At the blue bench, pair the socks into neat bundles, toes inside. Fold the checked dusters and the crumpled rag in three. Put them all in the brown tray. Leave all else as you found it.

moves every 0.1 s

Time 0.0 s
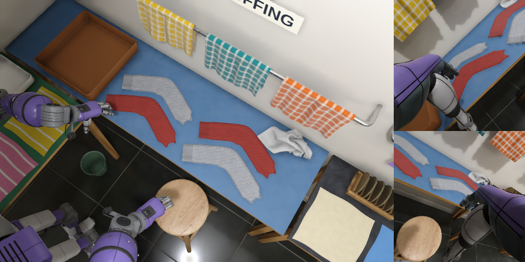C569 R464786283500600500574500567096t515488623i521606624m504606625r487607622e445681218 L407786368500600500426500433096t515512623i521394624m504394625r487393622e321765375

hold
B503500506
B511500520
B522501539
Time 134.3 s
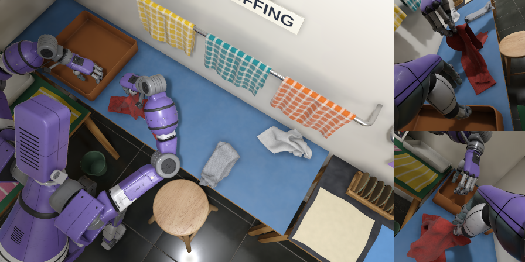C569 R434791402486599509419483556000t512537625i521549625m504554627r488547622e472787326 L388800422501600500401501512049t515485625i521421625m504422625r488422622e298775405

hold
hold
hold
hold
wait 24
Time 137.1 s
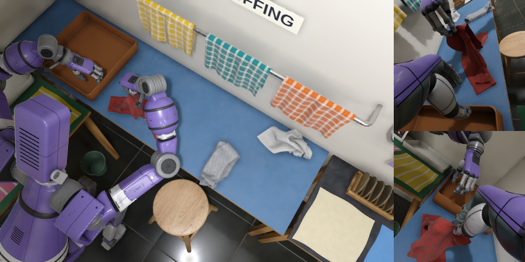C569 R434791402486599509419483556000t512537625i521549625m504554627r488547622e472787326 L388800422501600500401501512049t515485625i521421625m504422625r488422622e298775405

R501501500 L505502495t500498500i500502500m500502500r500502500
R502502499 L510505490t500497500m500501500r500503500
R504504498 L516509485t501486498i500508499m500504499r500503500
R505505498 L519511484t500499500i500501500m500501500
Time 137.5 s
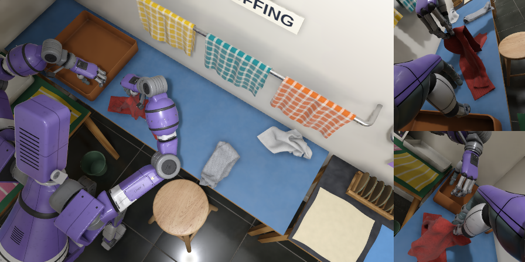C569 R435792402486599509419483556000t512537625i521549625m504554627r488547622e473788326 L392802419501600501401501511042t515481624i521424625m504423625r488424622e300775406

R506508498 L519513484499500501500t500489498i500506499m500504499
R507509498 L519515485t499504500i501499500m500501500
R509511497 L518517487t500503500
R509511497 L516518490i500498501
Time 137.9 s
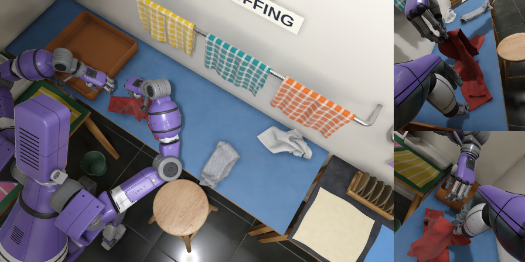C569 R438796400486599509419483556000t512537625i521549625m504554627r488547622e474790324 L400808412499600500401499511038t515479624i521426625m504426625r488425622e305776408

R510513497500499500500 L515518492e508501503
R511514497 L515520494
R512517496 L514522496
R513519496 L514525498
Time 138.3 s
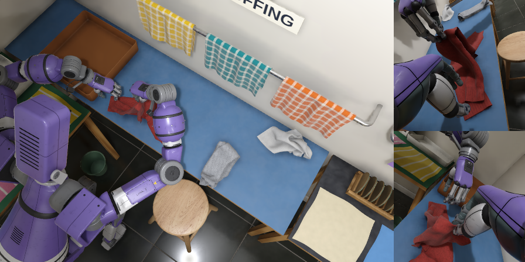C569 R443802399486599509418483555000t512537625i521549625m504554627r488547622e476794321 L406817410499600500401499511040t515480624i521426626m504426625r488425622e309778410

R515521497 L512525500
R516521497 L508525500
R514520496 L504523500
R512517496e504507490 L501519500
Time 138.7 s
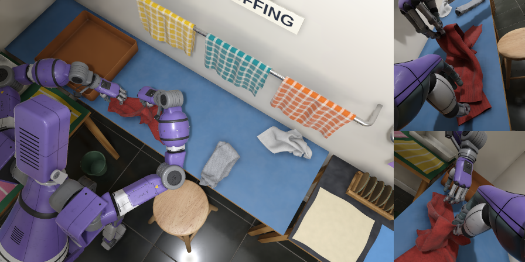C569 R449811398486599509418483555000t512537625i521549625m504554627r488547622e477799317 L409827410500600499401500511040t515480624i521426626m504426625r488425622e312782411

R511514497e504504491 L499516500
R508511498 L499511500
R505507499 L500507500
hold
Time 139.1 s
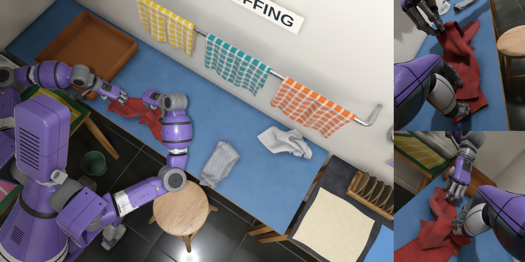C569 R451814397486599509418483555000t512537625i521549625m504554627r488547622e478800315 L409831410500600500401500511040t515480624i521426626m504426625r488425622e312784411

L500500500
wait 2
L500501500
L500502500
L500503500
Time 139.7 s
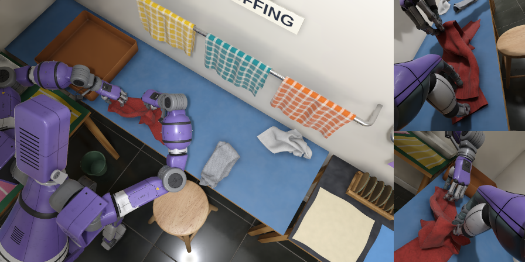C569 R451814397486599509418483555000t512537625i521549625m504554627r488547622e478800315 L409832410500600500401500511040t515480624i521426626m504426625r488425622e312784411

L500504500
L500504500
L500504500
L500504500
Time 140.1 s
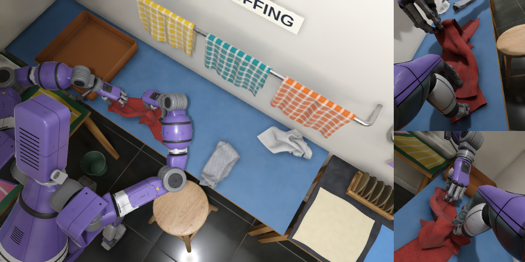C569 R451814397486599509418483555000t512537625i521549625m504554627r488547622e478800315 L409833410500600500401500511040t515480624i521426626m504426625r488425622e312785411

L500504500
L500504500m500500501
R500500500
L499504500i501499500
hold
Lm500498501
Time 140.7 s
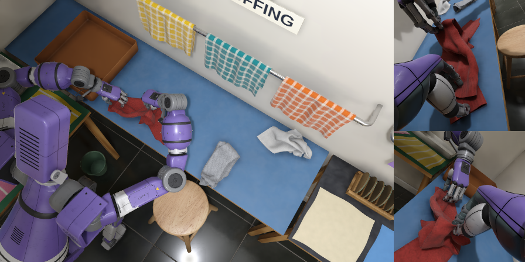C569 R451814397486599509418483555000t512537625i521549625m504554627r488547622e478800315 L409833410501600500401501511039t515481624i521426625m504426625r488425622e311785411

Li500498500
Lt500499500i500499500m499500500r500501500
L501504500t500496500i500504500m500505500r500505500
L502504500r500505500
L503504499t500496500i500504500m500505500r500505500
L502504499t500496500i500504500m500505500r500505500
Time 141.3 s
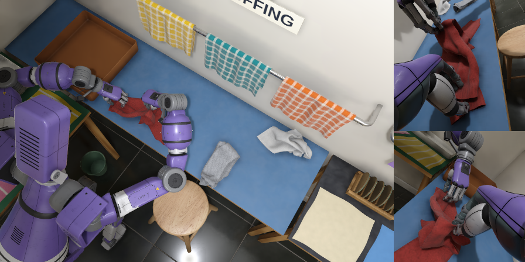C569 R451814397486599509418483555000t512537625i521549625m504554627r488547622e478800315 L411833409501600500401501511031t515477624i521431625m504432625r488430622e312786411

L502504500i500504500m500504500r500505500
L502504500t500497500m500504500r500505500
L503504500t500496500i500503500m500504500r500505500
L503504500i500503500m500504500r500505500
